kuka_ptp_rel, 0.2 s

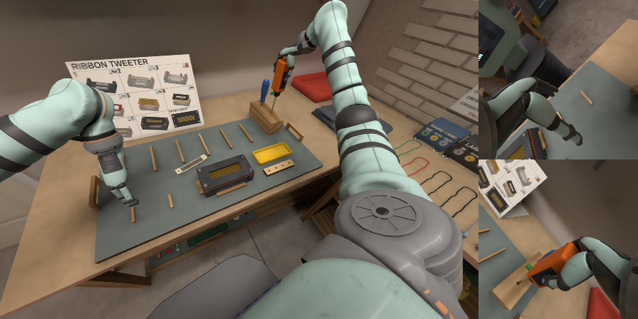R joints 59 66 1 64 96 -109 24, 585 -523 263, 1 1 -100, 100 6 1, 36, tips 16 14 104, 17 63 105, 3 62 105. L joints 84 36 -59 89 157 -139 -56, 450 71 138, 24 -1 -97, 97 -5 24, 81, tips 13 10 103, 18 -89 104, 3 -90 105. Torso joints 235. Base. Camera 135 -45 515, 52 -37 -77, -51 -86 7

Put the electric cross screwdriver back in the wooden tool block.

R: GRIP(21.0)
